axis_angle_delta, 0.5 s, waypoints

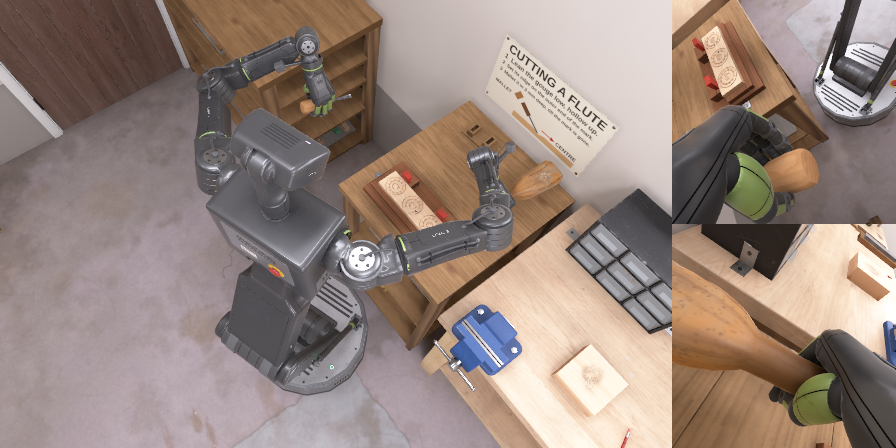R 538 -405 921, 13 -2 -99, -31 -95 -2, 0, tips 13 51 119, 20 41 121, 2 48 123, -13 47 122, -28 48 108. L 450 237 1049, 1 30 -95, 33 90 29, 31, tips 2 -21 123, 22 -65 125, 4 -68 125, -12 -69 122, -27 -65 109. Base. Camera -281 -407 2278, 33 26 -91, 58 -82 -2

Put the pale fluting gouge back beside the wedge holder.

right position: 0.2 -0.4 -1.6; rotation: -0.25 -0.43 -0.86 3.8; gripper: 0.0; thumb: 1.0 3.0 -1.9; index: -0.2 -2.1 -1.4; middle: 0.3 -0.9 -0.6; little: 0.1 -0.1 0.0
left position: 0.0 0.0 0.0; rotation: -0.14 -0.99 0.07 0.1; gripper: 1.6; thumb: 0.9 -3.8 -1.2; index: -0.1 1.7 -0.6; middle: 0.0 1.3 -0.5; ring: 0.0 0.5 -0.1; little: 0.0 0.0 0.0
base: 0.0 0.0 0.0
